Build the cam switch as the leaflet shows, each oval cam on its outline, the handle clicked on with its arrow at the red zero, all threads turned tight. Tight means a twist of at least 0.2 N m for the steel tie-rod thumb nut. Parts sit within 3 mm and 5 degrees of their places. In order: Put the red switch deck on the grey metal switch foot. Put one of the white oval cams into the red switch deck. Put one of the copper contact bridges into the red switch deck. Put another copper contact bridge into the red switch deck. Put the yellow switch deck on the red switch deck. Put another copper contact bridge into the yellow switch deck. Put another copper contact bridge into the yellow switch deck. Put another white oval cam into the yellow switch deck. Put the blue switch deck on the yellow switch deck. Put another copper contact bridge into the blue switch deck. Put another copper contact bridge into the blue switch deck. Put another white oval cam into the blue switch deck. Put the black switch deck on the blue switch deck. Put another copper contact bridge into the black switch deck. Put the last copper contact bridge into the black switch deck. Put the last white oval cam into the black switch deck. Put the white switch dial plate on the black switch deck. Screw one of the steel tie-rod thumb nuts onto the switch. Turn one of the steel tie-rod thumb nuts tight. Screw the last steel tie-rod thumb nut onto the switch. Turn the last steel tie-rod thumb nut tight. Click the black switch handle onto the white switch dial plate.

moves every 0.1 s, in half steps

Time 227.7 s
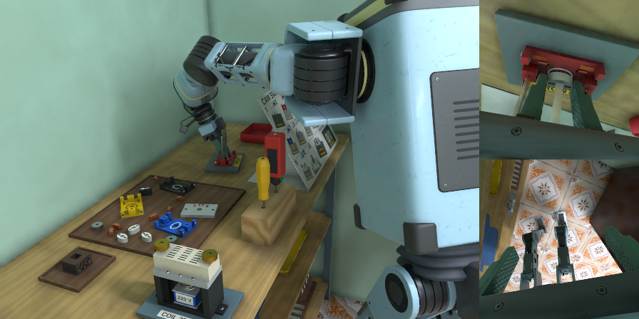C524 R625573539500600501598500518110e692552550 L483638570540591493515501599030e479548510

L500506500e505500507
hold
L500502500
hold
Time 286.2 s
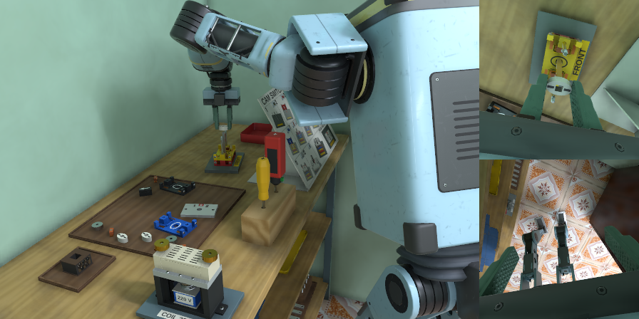C524 R625573539500600501598500518110e692552550 L482614570499600500599500485030e473527501

hold
hold
hold
L499502498
L499504498
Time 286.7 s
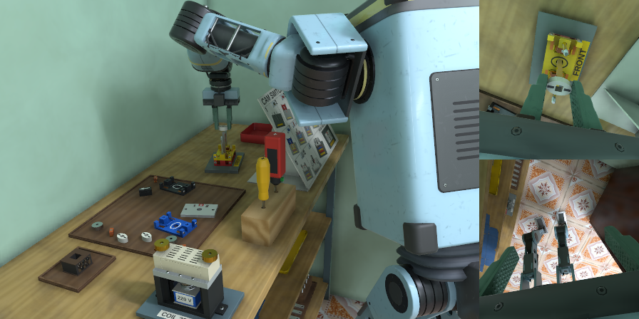C524 R625573539500600501598500518110e692552550 L482615570500600500599500485030e473527501

L499508498
L500508500502498499500
L500508500
L500510500
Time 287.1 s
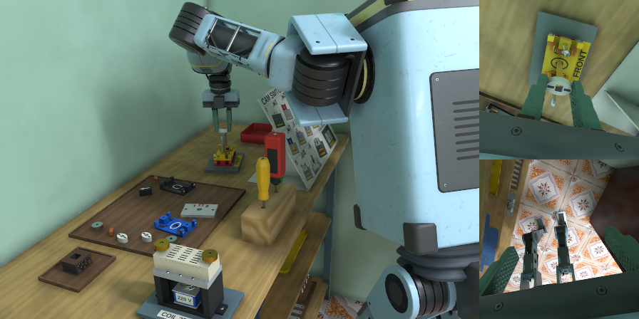C524 R625573539500600501598500518110e692552550 L482616570500600501599500486030e473528501

L500510500
L500510500
hold
hold
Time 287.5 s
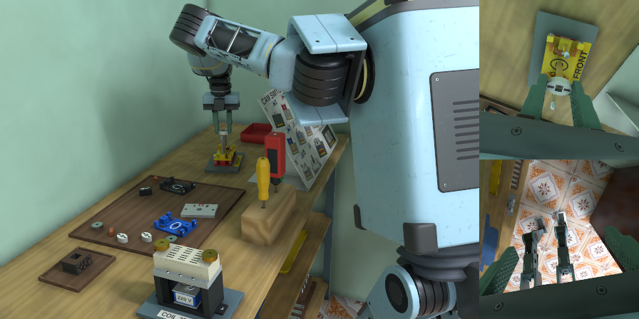C524 R625573539500600501598500518110e692552550 L482618570500600501599500486030e473529501

hold
L500510500
L500526500
L500542500
L500552500
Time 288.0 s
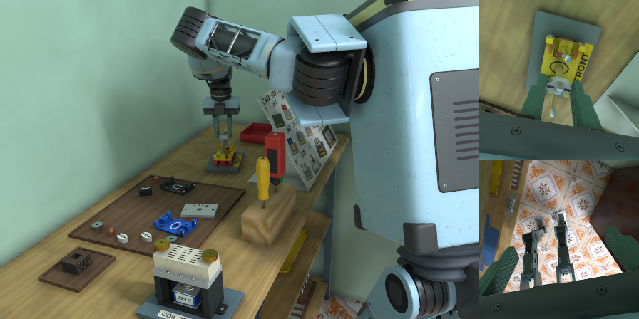C524 R625573539500600501598500518110e692552550 L482623570500600501599500486030e473532503

L500552500
L500548500
L500534500
L500522500
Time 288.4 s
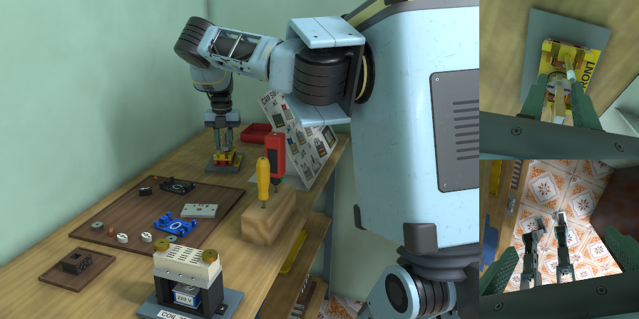C524 R625573539500600501598500518110e692552550 L482633570500600500599500486030e474537505

L498514501
L500512500
hold
hold
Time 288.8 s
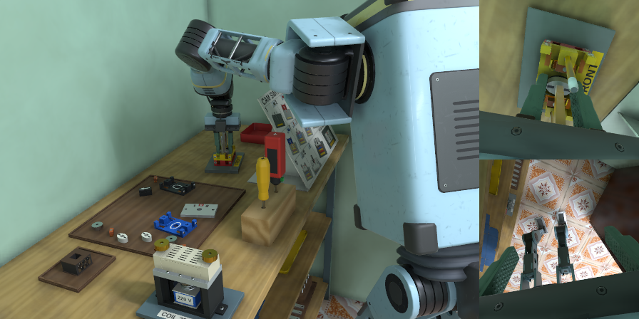C524 R625573539500600501598500518110e692552550 L482635570500600501599500486030e475538506

hold
L500500500500500500505
hold
hold
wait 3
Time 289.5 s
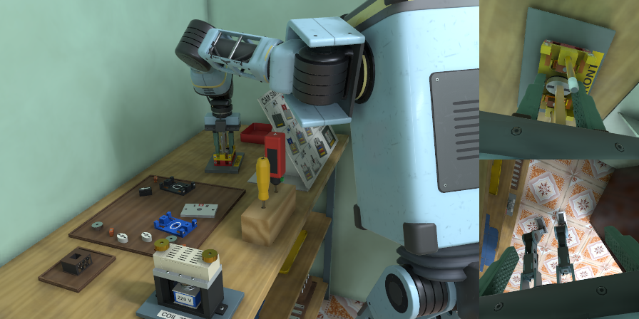C524 R625573539500600501598500518110e692552550 L482635570500600501599500486035e475538506

L500492500
L500478500
L500460500
L500444500
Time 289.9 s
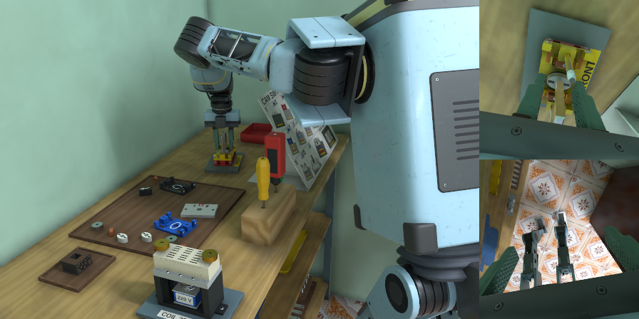C524 R625573539500600501598500518110e692552550 L482631570500600501599500486035e474536505

L500432500
L500430500
L499436496498498501500
L497438492498494501500
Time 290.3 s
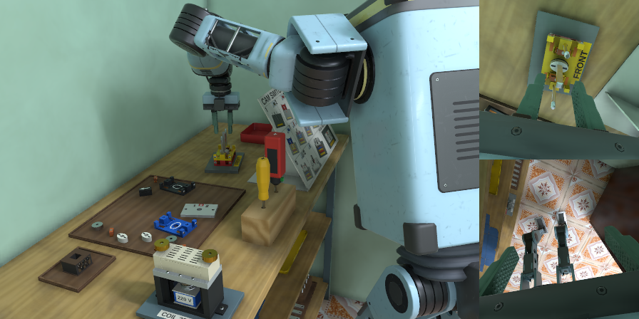C524 R625573539500600501598500518110e692552550 L482616570500600501599500487035e473528501

L487454475500480500507
L475476449500458500500
L464498427500440500511
L459512419500430500500
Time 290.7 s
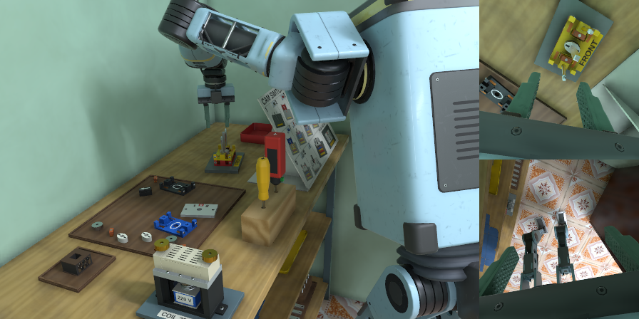C524 R625573539500600501598500518110e692552550 L477610560499600501599501515048e467523491

L459520416499428498506
L460522414499428498500
L459522412500426500507
L461522412500426500500
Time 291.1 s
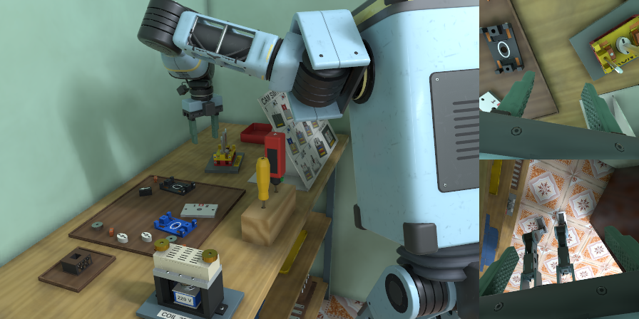C524 R625573539500600501598500518110e692552550 L468615542500600500577500564061e460524474

L465522410500426500506
L469520410498428501500
L473518419498434501507
L481516438500450500500e486582413
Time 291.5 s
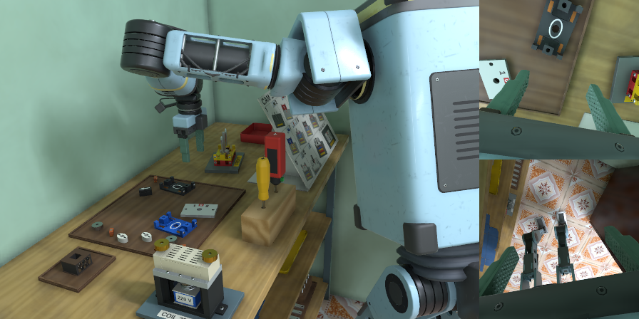C524 R625573539500600501598500518110e692552550 L462619523500600500534500594074e454534453

L486514449500460500500e495612419
L488512455500464500500e507628429
L490514446497458499506e522634429
L487518429500446500500e537624423
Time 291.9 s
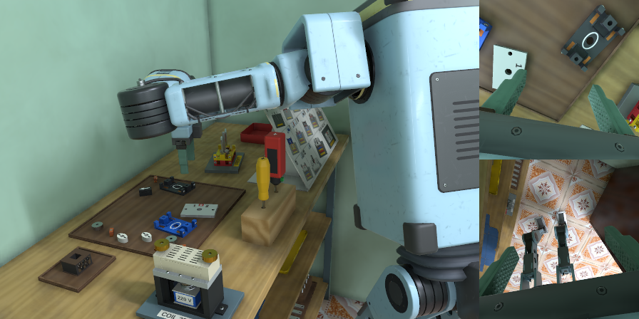C524 R625573539500600501598500518110e693552550 L460622512500600500505500600080e455561436

L485522415500436500507
L486522405498430501500
L488520406498428501506
L490524405499426498500e561546419
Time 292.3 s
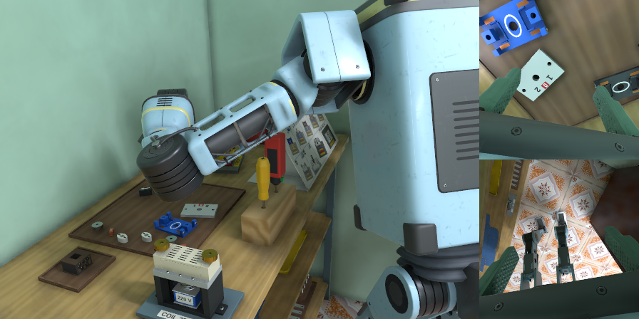C524 R625573539500600501598500518110e692552550 L457626493500600500455500589093e467581417

L491528406500428500506e558520419
L491534409498432501500e559518427
L493536427498444501500e554522448
L495536457500466500500e536516471
